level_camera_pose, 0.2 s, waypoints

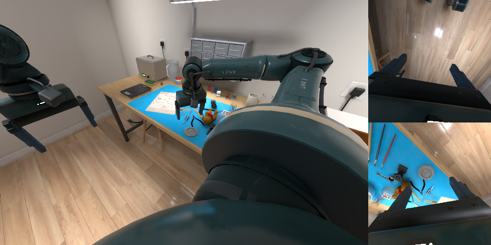R 26 331 447, -1 99 16, -96 3 -29, 96. L -315 241 237, 0 100 0, -63 0 -78, 110. Camera 1251, 0 65 76, 100 0 0
R506583362499599516404503471096 L421560309500600500437500422110

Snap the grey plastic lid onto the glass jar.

R509599370501597523400501500096
